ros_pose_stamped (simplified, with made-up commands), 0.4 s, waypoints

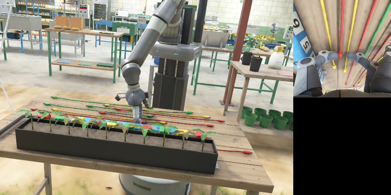R 558 60 18, -16 19 -97, -94 -33 9, 24, tips 0 -25 158, 30 125 157, 0 23 160, -30 125 157. Base. Camera 1640 534 572, -87 -36 -34, -41 91 9
pose: {position: {x: 0.5575, y: 0.0598, z: 0.0183}, orientation: {x: -0.806, y: 0.579, z: 0.120, w: 0.030}}
gripper: {position: 0.0239}
thumb: {thumb_x: 0.0000, thumb_y: -0.0247, thumb_z: 0.1576}
index: {index_x: 0.0303, index_y: 0.1247, index_z: 0.1569}
middle: {middle_x: 0.0000, middle_y: 0.0225, middle_z: 0.1599}
ring: {ring_x: -0.0303, ring_y: 0.1247, ring_z: 0.1569}
base: {forward: 0.0000, left: 0.0000, turn_left: 0.000}

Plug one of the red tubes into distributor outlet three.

pose: {position: {x: 0.5578, y: 0.0599, z: 0.0001}, orientation: {x: -0.808, y: 0.577, z: 0.114, w: 0.028}}
thumb: {thumb_x: 0.0000, thumb_y: -0.0244, thumb_z: 0.1575}
index: {index_x: 0.0303, index_y: 0.1250, index_z: 0.1573}
middle: {middle_x: 0.0000, middle_y: 0.0228, middle_z: 0.1600}
ring: {ring_x: -0.0303, ring_y: 0.1250, ring_z: 0.1573}
base: {forward: 0.0004, left: 0.0000, turn_left: 0.000}
